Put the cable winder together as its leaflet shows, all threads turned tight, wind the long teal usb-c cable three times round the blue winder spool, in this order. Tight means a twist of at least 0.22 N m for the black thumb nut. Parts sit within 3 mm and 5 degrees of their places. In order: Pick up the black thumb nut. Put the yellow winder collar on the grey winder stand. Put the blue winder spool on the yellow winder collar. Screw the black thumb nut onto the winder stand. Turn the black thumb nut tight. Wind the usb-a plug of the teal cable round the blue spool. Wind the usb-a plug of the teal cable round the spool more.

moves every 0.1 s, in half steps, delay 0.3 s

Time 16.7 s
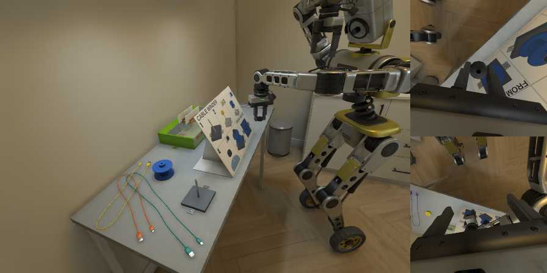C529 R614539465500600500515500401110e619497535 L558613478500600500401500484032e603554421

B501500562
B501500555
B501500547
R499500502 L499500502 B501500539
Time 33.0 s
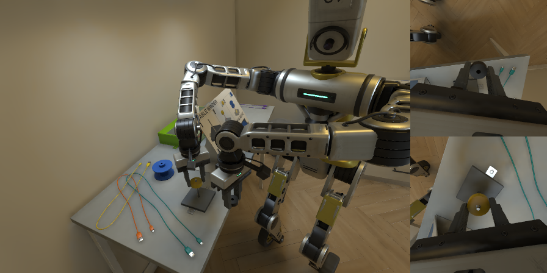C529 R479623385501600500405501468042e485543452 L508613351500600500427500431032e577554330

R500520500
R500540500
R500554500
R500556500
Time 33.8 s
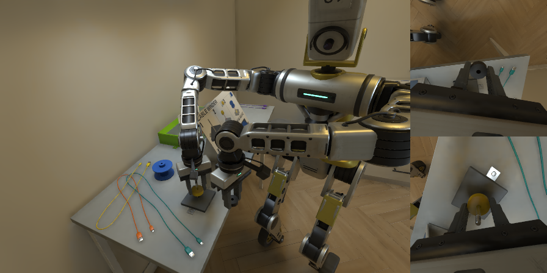C529 R479634385500600500405500468042e484548450 L508613351500600500427500431032e577554330

hold
hold
R500502500500500500516
hold
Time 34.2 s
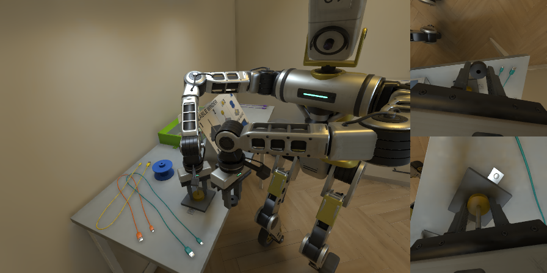C529 R479639385500600500405500468042e484552450 L508613351500600500427500431032e577554330

hold
hold
R500484500
R500458500
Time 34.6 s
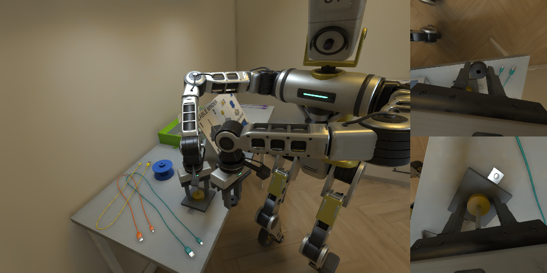C529 R479639385500600500405500468058e484552450 L508613351500600500427500431032e577554330

R500430500
R501408502
R491406512
R474422528500498500500
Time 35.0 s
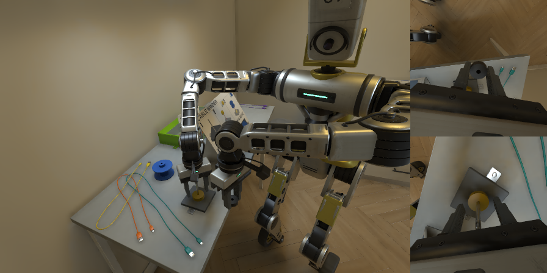C529 R479633385500600500405500468058e484550451 L508613351500600500427500431032e577554330

R456452547e504482548
R438486563502496499500e502500554
R428508574502496499500e500514556
R426518578500496500500e502518554
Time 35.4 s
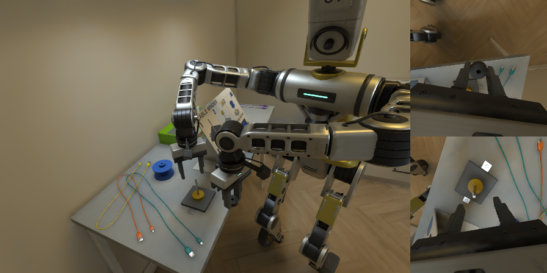C529 R475615389500600499406500467058e485542458 L508613351500600500427500431032e577554330

R428520576500494500500e503518546
R426518575500494500500
R428518576501496502500
R428518576501496502500
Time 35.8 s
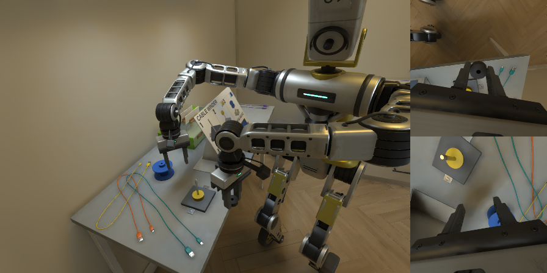C529 R460616406501600499407500464058e485544470 L508613351500600500427500431032e577554330

R439520562500496500500
R459522542
R477516523
R492506509501500502500
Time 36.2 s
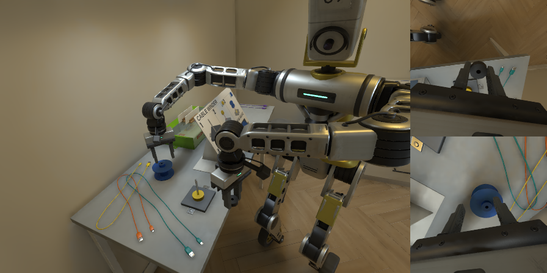C529 R444620422501600500408500461058e486548478 L508613351500600500427500431032e577554330

hold
hold
hold
R499524498
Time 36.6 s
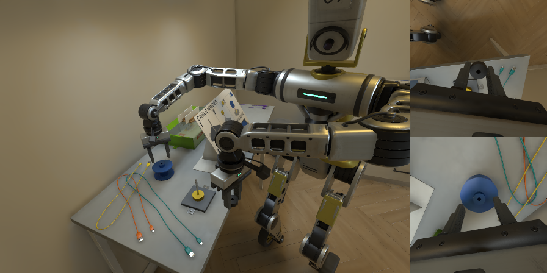C529 R439623427500600500408500460058e486551479 L508613351500600500427500431032e577554330

R498544497
R498540497
R499522498
hold
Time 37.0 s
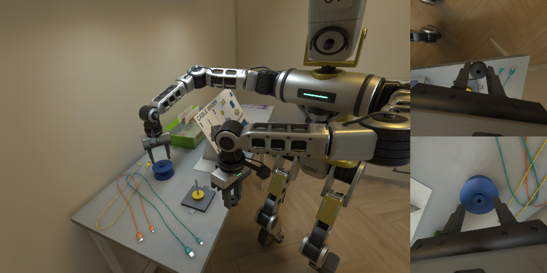C529 R439627427500600500408500460058e486551478 L508613351500600500427500431032e577554330

R500502500
hold
hold
R500500500500500500460
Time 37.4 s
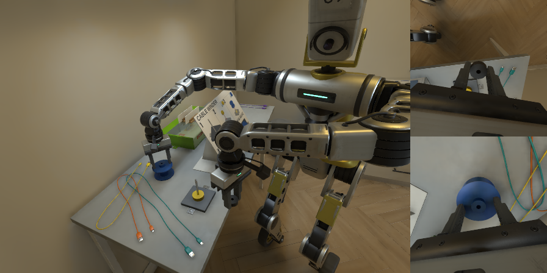C529 R439631426500600500408500460058e485553477 L508613351500600500427500431032e577554330

R500500500500500500460
R500500500500500500460
hold
R502496499
R507476492
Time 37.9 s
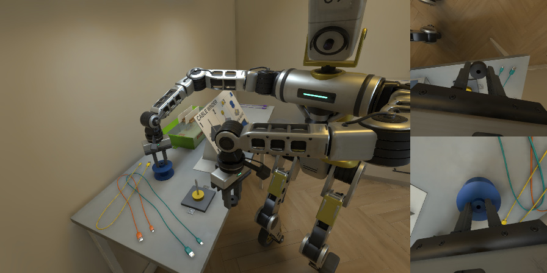C529 R439631426500600500408500460027e485554477 L508613351500600500427500431032e577554330

R515452483e504476505
R530438467500502500500e504466499
R546436452500504500500
R556442441500504500500
R561450438500506500500
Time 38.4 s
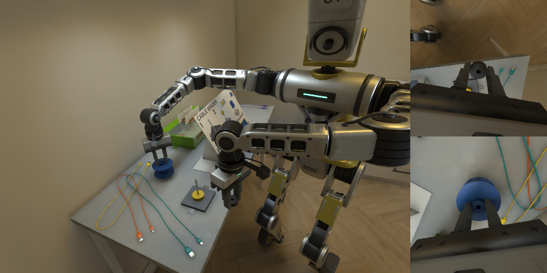C529 R441626424500600500408500460027e485551478 L508613351500600500427500431032e577554330

R564456435500506500500
R565460434499506498500
R567462433499506498500
R567466433e502470453
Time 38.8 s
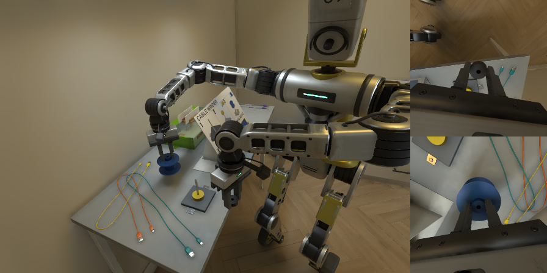C529 R452613412500600500407500464027e486545475 L508613351500600500427500431032e577554330

R568474432500502500500
R567484433
R551498448
R533508464
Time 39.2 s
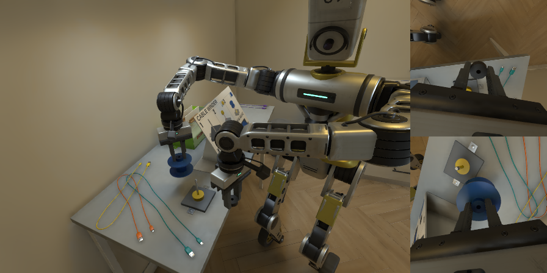C529 R467605398500600500406500467027e486539467 L508613351500600500427500431032e577554330

R516508482
hold
R500500500
hold
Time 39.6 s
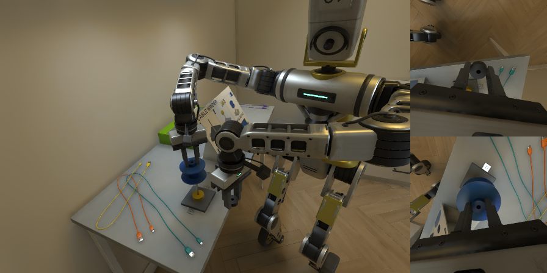C529 R479603386500600500405500468027e486537457 L508613351500600500427500431032e577554330

hold
R500506500
R498514501
R498518501
R500516500
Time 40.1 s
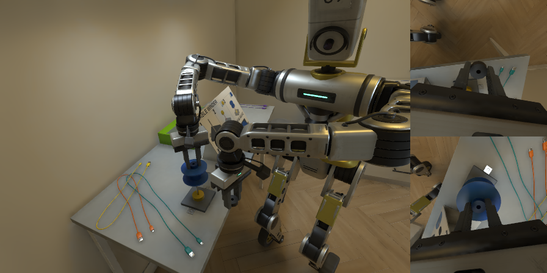C529 R479604385500600500405500468027e486537456 L508613351500600500427500431032e577554330

R500510500
hold
hold
hold
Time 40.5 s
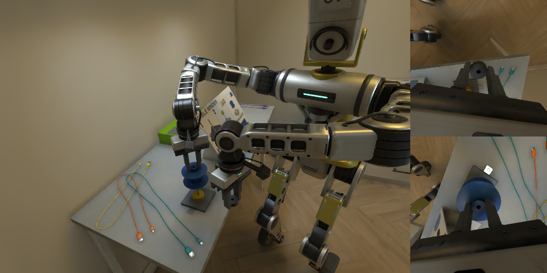C529 R479608385500600500405500468027e486538456 L508613351500600500427500431032e577554330

R496504498502502496500
R493510498504500492500
R495514496
R497514500
R500514500496502505500
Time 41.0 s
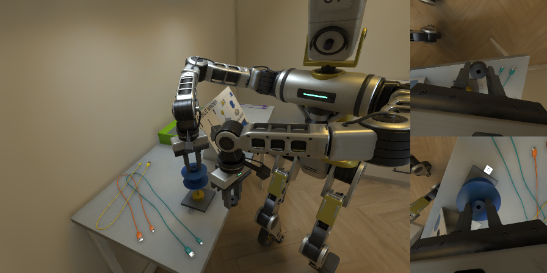C529 R479608385501600500405502468027e486539455 L508613351500600500427500431032e577554330

R503514500496502508500
R501508502498500507500
R500502500
hold
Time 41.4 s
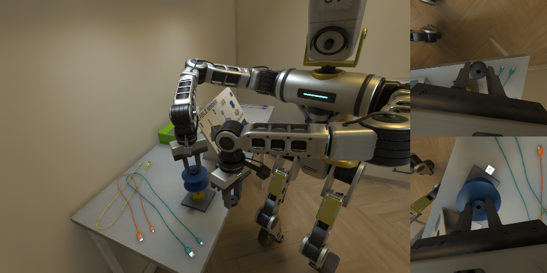C529 R479611385503600501405503468027e485541454 L508613351500600500427500431032e577554330

hold
R500514500e500498497
R500530500
R500540500
